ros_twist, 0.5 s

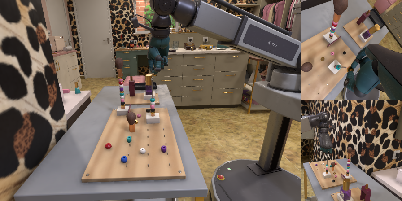R 657 1 178, 0 39 -92, 0 -92 -39, 0, tips 18 34 105, 19 59 104, 7 32 71, -8 29 65, -17 31 57. Base. Camera 808 599 316, -20 -91 -35, -98 22 -2

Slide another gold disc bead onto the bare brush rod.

twist: {linear: {x: 0.018, y: -0.001, z: -0.007}, angular: {x: 0.00, y: 0.00, z: 0.00}}
gripper: {position: 0.000}
thumb: {thumb_x: 0.000, thumb_y: 0.000, thumb_z: 0.000}
index: {index_x: 0.000, index_y: 0.000, index_z: 0.000}
middle: {middle_x: 0.000, middle_y: 0.000, middle_z: 0.000}
ring: {ring_x: 0.000, ring_y: 0.000, ring_z: 0.000}
little: {little_x: 0.000, little_y: 0.000, little_z: 0.000}
cmd_vel: {linear: {x: 0.000, y: 0.000}, angular: {z: 0.000}}
